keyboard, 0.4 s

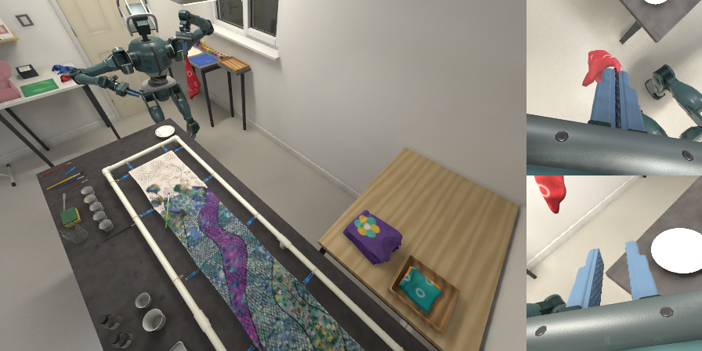R -860 812 1413, 92 40 4, 4 -1 -100, 24. L -512 594 1587, -9 91 -41, -98 0 21, 2. Base. Camera 1830, 3 76 64, 100 -3 0

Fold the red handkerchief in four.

B 5 8 0.2
